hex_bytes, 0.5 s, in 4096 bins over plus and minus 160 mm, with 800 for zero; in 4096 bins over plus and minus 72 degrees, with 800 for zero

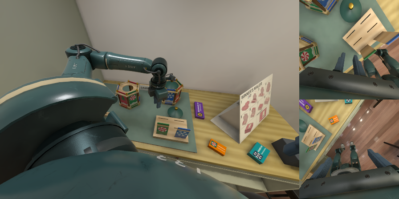R 307 195 25, 0 100 0, 67 0 -74, 110. L 41 390 372, 1 100 1, 36 0 -93, 25. Base. Head 48 44. Camera 593, 0 69 72, 100 0 0

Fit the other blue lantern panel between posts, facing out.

800800800800800800000B62D8486A7E4802AFDC6A800800800800800
